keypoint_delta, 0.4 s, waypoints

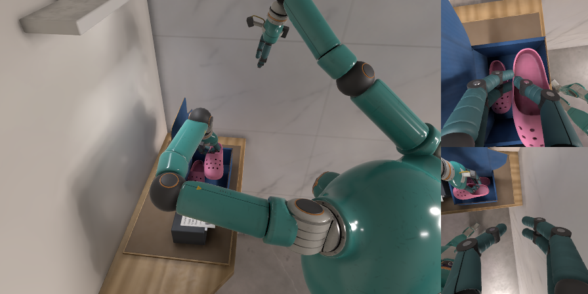R 134 405 926, -19 94 27, 18 -24 95, 25, tips 0 -22 145, 12 21 146, -12 21 146. L -47 739 843, 8 92 39, 96 4 -29, 0, tips 0 5 145, 12 -8 146, -12 -8 146. Base. Camera 901, 0 65 76, 100 0 0

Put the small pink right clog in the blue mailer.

R500500500499501496501499504t500499500i500501500m500501500 L505548504501501498502501499t500474484i500522489m500522488 B500500500
